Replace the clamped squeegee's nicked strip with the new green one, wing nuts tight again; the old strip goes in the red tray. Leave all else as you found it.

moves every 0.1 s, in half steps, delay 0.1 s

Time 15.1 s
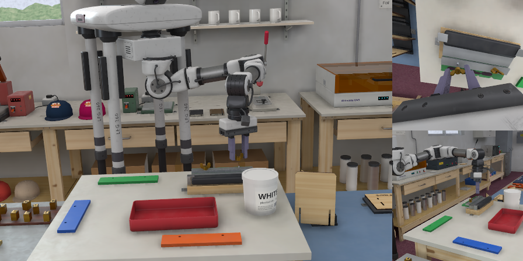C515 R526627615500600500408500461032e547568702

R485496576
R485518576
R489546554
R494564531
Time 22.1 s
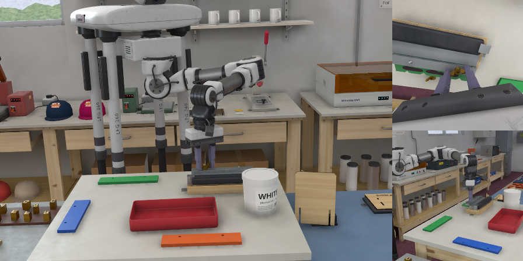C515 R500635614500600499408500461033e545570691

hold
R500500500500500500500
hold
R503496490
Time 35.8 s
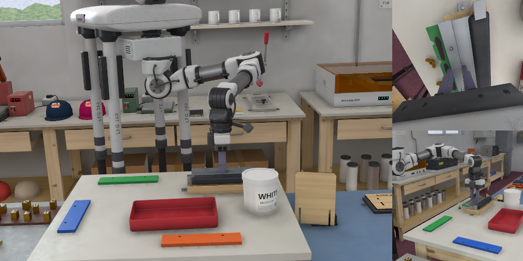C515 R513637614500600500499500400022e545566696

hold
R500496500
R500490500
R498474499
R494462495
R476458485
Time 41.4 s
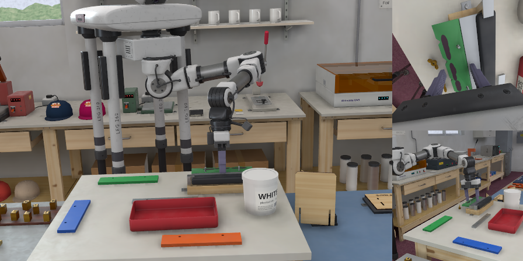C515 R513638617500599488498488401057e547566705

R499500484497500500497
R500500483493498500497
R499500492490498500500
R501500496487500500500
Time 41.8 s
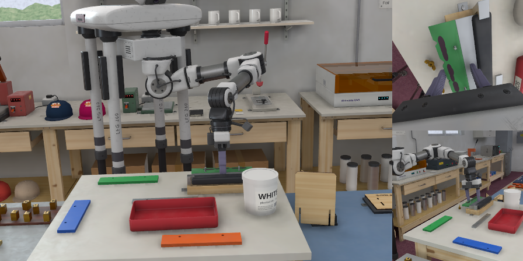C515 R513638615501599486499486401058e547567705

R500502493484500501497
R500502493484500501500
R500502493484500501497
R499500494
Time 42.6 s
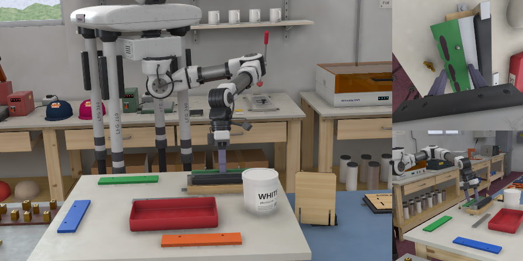C515 R513639616500597475499475403050e548569712

R500500503500500500497
R500500500500500500497
R500500500500500500497
R500500500500500500497
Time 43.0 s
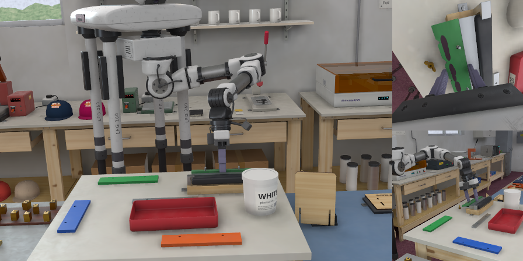C515 R513639617500597474498474403047e549569713

R500498500503500500497
R500498500507500500497
R500496500513500500497
R500494500518500499497
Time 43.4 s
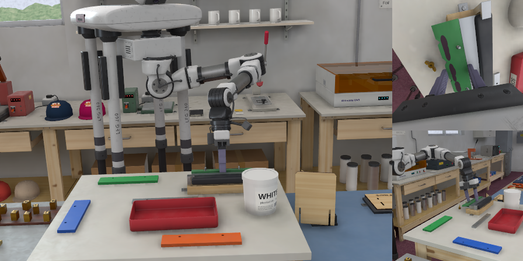C515 R513639617500597478499478403047e548569712

R500494500523500500497
R500494500523500500497
R502490501520500500497
R502488501517500500497
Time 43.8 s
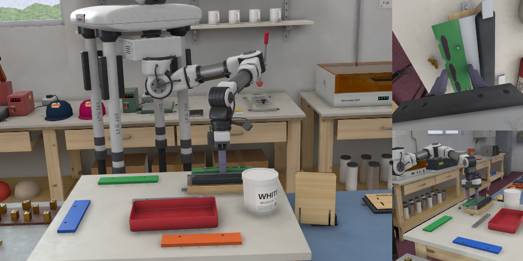C515 R513638617500600493499493400047e547566704

R501482498513500500497
R500476500
R500464500
R498456496
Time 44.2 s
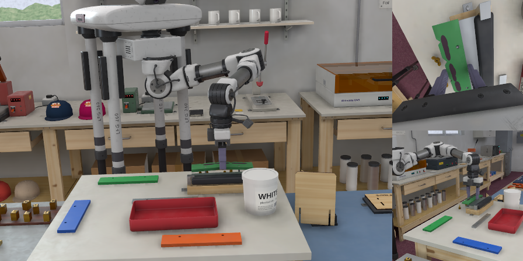C515 R513634617501600500499500400047e545563699

R490456480
R477462460
R462476437
R451488418
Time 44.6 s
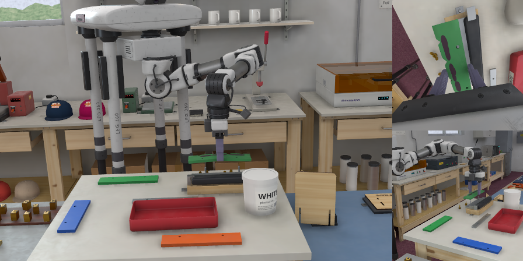C515 R510625611500600500499500400047e544559696

R446498409500498500500
R444500408
R445500406
R445498406
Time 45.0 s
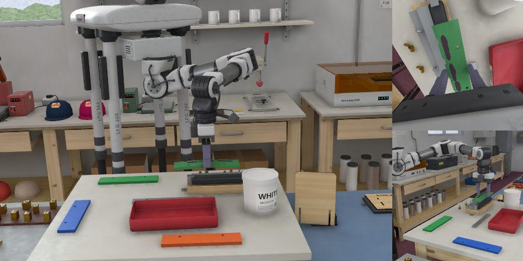C515 R498624590500600501500501400047e533561672

R445500406
R445500406500498500500
R445500406
R445500406498498499497
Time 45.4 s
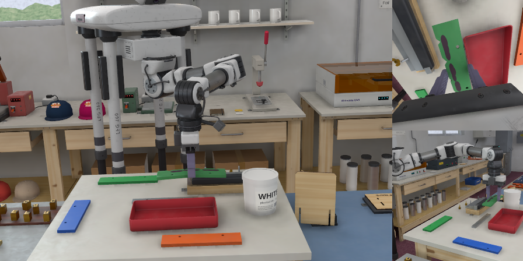C515 R488624573500600501500501400047e523563658

R447500410498498499497
R452500417498498499497
R462500437498500499497
R476500459498500499497
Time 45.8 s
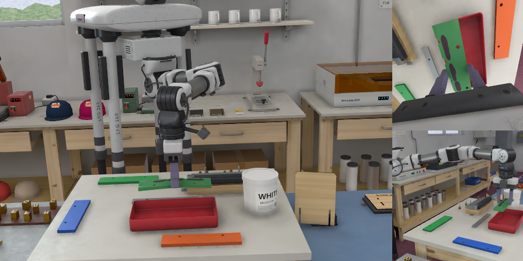C515 R478624555500600501502501400047e505567642

R492500481497500500497
R500500493
R501500498500500500500
hold
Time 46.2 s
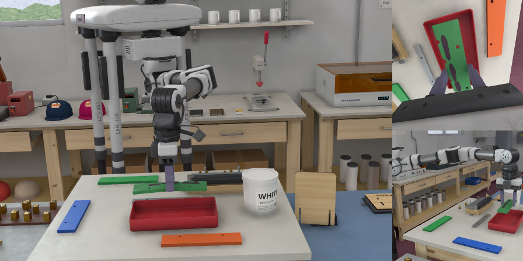C515 R476624551500600500501500400047e498568638

hold
R503508500
R504520501
R506542499
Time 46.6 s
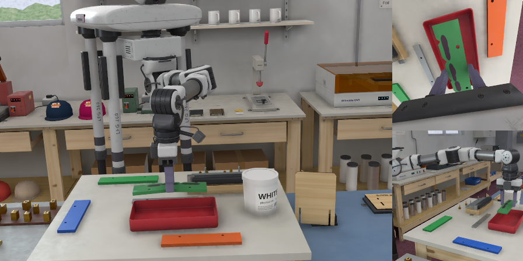C515 R476625551501600500501500400047e498568638

R507560498
R507570498
R504568498
R502560501
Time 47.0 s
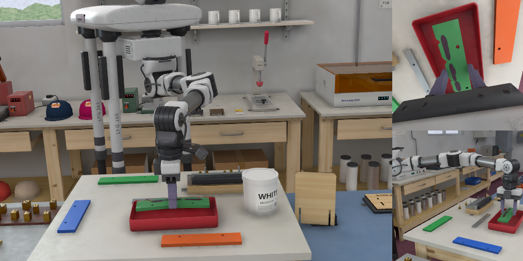C515 R477638551501600500501500400047e499574638

R500548500
R500530500
R500514500
R499506502
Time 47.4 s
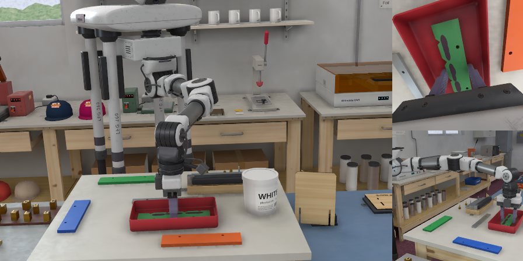C515 R477646551501600500501500400047e499579637

hold
hold
R500506500502500501512
hold
hold
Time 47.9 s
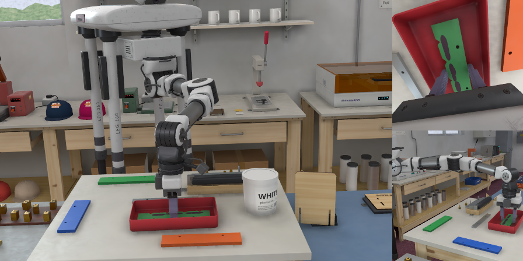C515 R477646551500600499502499400047e499579637

hold
hold
R499502502
R499496502
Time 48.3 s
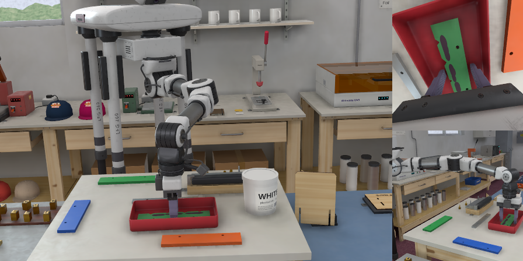C515 R477647550500600500502500400059e499579637

R499486502
R499468502500500500503
R498448506
R489444522
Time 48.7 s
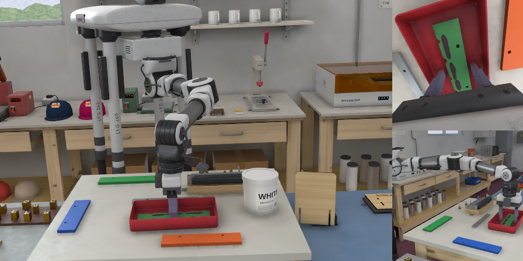C515 R477644551500600500502500400062e499578638

R478456543
R465472566
R456486582
R450492590500502500500
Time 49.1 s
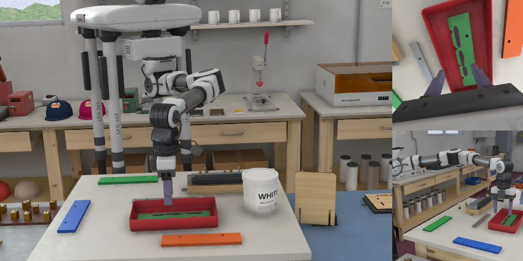C515 R473635559500600500502500400062e506571642

R449496594
R449494594
R449496594
R448496593
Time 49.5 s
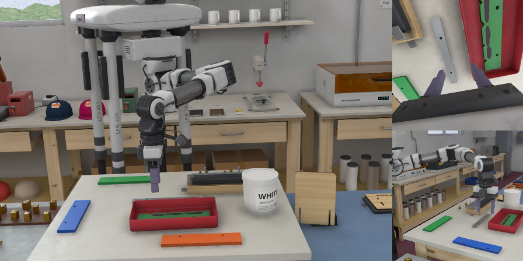C515 R462634578501600499501499400062e515566650

R448496593503502500500
R449494594
R449494594
R450496593
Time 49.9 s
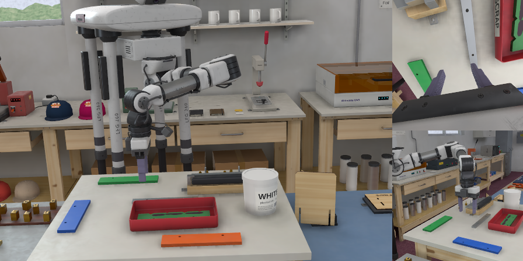C515 R452633597501600500500500400062e519562654

R449496592
R450496590
R452496587500502500500
R460496573
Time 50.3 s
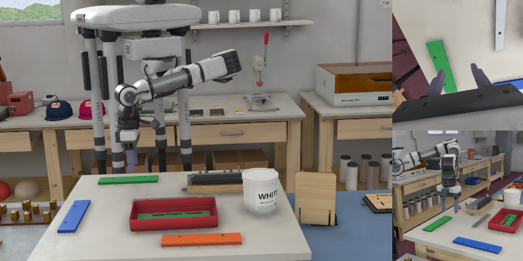C515 R441632616501600500500500400062e520558656

R472498551
R484498528502500501500
hold
R499500502
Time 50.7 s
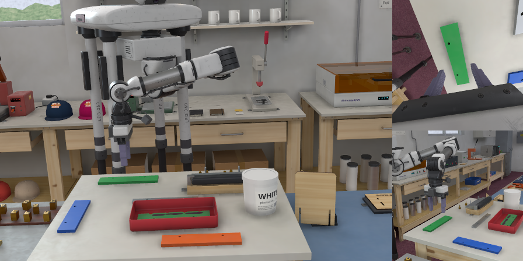C515 R435631628501600500499500400062e518556655

hold
hold
R500512500
R503526500
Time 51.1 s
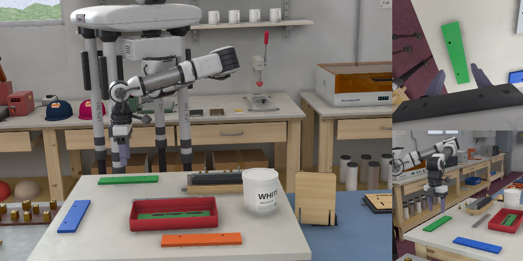C515 R435632628501600500499500400062e518556655

R505546496
R508560496
R505560496
R504550498500500500497
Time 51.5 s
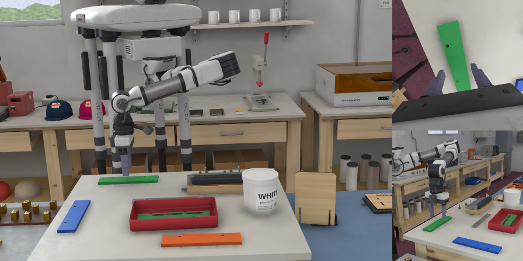C515 R436642628501600500499500400062e518560654

R501532498500500500497
R500518500
R500508500500500500497
R500502500
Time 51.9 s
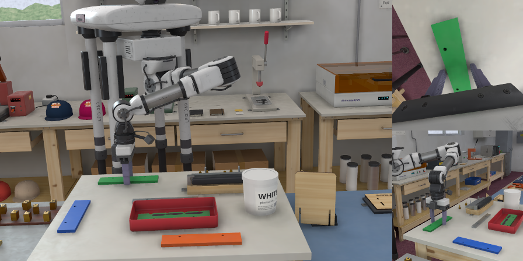C515 R436648627500600500499500400056e518564652

R500500500500500500497
hold
R500500500500500500497
hold
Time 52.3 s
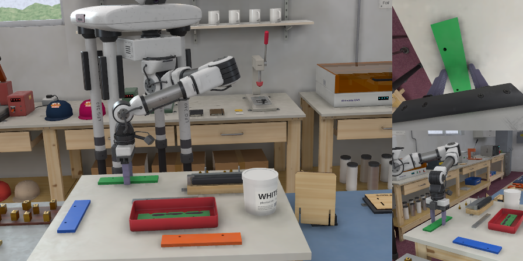C515 R436648627500600500499500400050e518564652

R500500500500500500497
hold
R500500500500500500497
R500498500
R500492500500500500497
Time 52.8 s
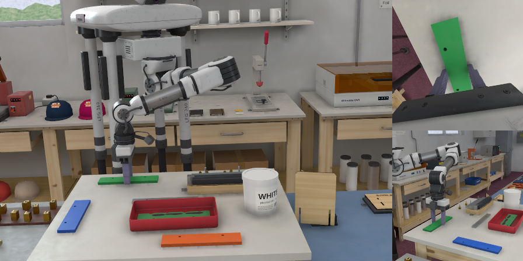C515 R436648627500600500499500400047e518564652

R500484500500500500497
R500462500500500500497
R501442498500498500497
R507432498500492500497
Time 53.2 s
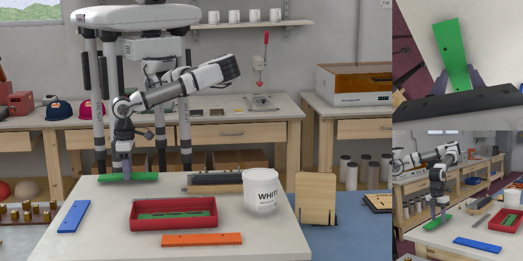C515 R436643627500600500499500400047e518562653

R516436495500482500497
R533452490500464500497
R548470486500446500497
R558482483500434500497e537510538
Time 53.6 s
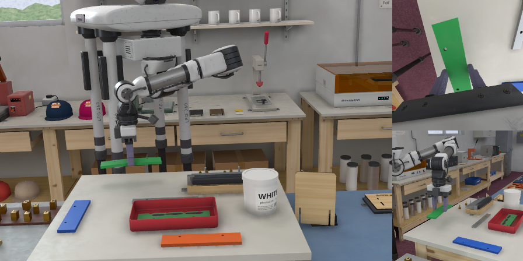C515 R441631626500600500518500402047e521555658

R560486480500428500497e538518536
R561488478500428500497
R560488480501428498497
R562488481501428498497
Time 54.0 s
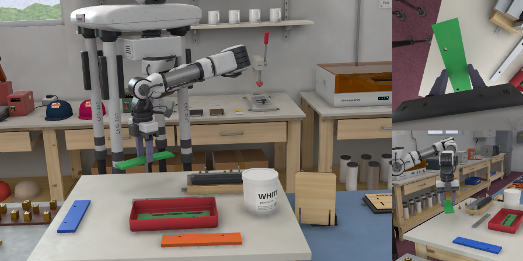C515 R453628622500600500563500423047e528556667

R562488481500428500497e525504536
R563490480498428499497e529522534
R562492481500428500497
R562494481500428500497
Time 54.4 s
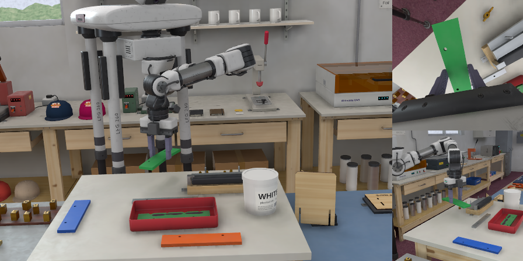C515 R466626618500600500594500465047e534556674

R560496480501428498500
R560498480501428498500
R562500481500428500500
R562500481498428499500
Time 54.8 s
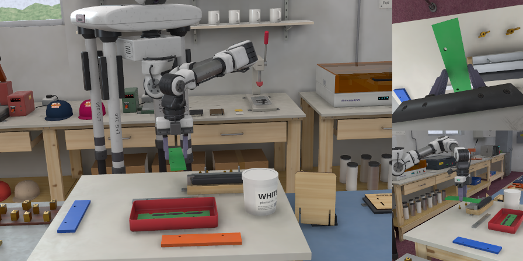C515 R479626614500600501599500516047e536554680

R562498481498430499500e513510520
R561498478500430500500e516528515
R563500480500428500500e514520515
R562500481501428498500
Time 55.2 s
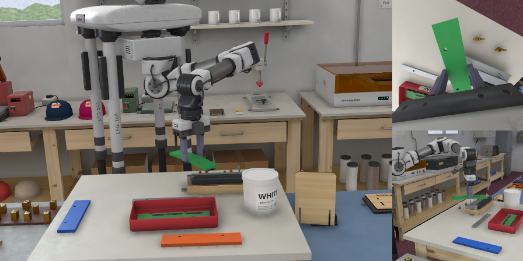C515 R492626610499600500578500563047e539556685

R562498481501428498500
R560500480500428500500
R560500480500428500500
R555506484500436500500
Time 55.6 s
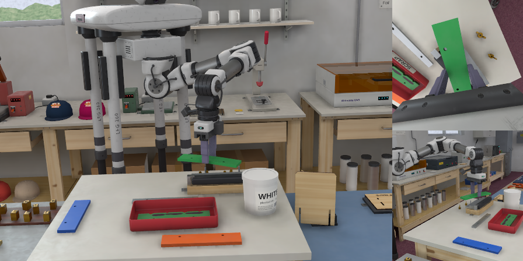C515 R504626606499600500536500593047e540555687

R546510485498446499500
R530516490498464499500
R514516495500482500500
R504510498
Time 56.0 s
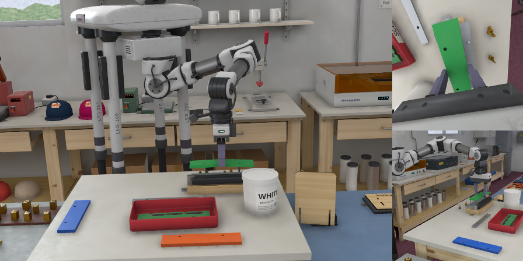C515 R513628604500600500503500600047e540555688

hold
R500500500500500500497
R499500502500500500497
R499500502500500500497
R500498500500500500497
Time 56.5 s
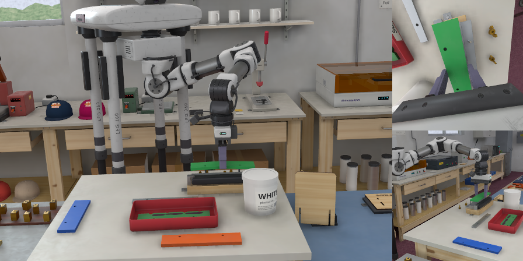C515 R513629604499600500502500600047e540555688

R500498500500500500497
R500498500500500500497
R500498500500500500497
R500498500500500500497
R500500500500500500497
R500500500500500500497
R500500503
R500500510
R500500523
